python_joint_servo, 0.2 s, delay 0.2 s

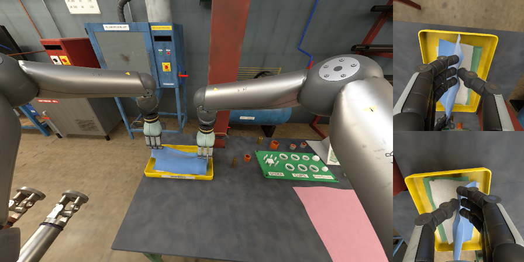R joints 118 -1 -124 79 -61 34 -12, 575 13 88, 0 0 -100, -100 -2 0, 0, tips 0 -8 143, 23 6 146, 0 10 146, -23 8 146. L joints 124 31 -129 90 -69 28 -34, 591 244 114, 0 0 -100, 100 3 0, 0, tips 0 7 143, 23 -8 147, 0 -10 146, -23 -8 146. Torso joints 652. Base. Head 6 37. Camera 142 10 560, 79 8 -61, 10 -100 0
right.servo_j([2.060, -0.012, -2.165, 1.377, -1.067, 0.589, -0.201])
right.gripper.move(0.000)
right.move_thumb(0.000, -0.008, 0.143)
right.move_index(0.023, 0.006, 0.146)
right.move_middle(0.000, 0.010, 0.146)
right.move_ring(-0.023, 0.008, 0.146)
left.servo_j([2.156, 0.533, -2.259, 1.565, -1.205, 0.491, -0.590])
left.gripper.move(0.000)
left.move_thumb(0.000, 0.007, 0.143)
left.move_index(0.023, -0.008, 0.147)
left.move_middle(0.000, -0.010, 0.146)
left.move_ring(-0.023, -0.008, 0.146)
torso.move(0.652)
base.move(0.000, 0.000, 0.000)
head.move(0.098, 0.650)

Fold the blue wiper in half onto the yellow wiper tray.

right.servo_j([2.065, 0.001, -2.162, 1.395, -1.067, 0.584, -0.200])
right.move_thumb(0.000, -0.001, 0.140)
right.move_index(0.023, 0.005, 0.147)
right.move_middle(0.000, 0.002, 0.143)
left.servo_j([2.179, 0.565, -2.270, 1.660, -1.179, 0.464, -0.532])
left.move_thumb(0.000, 0.001, 0.140)
left.move_index(0.023, -0.008, 0.146)
left.move_middle(0.000, -0.002, 0.143)
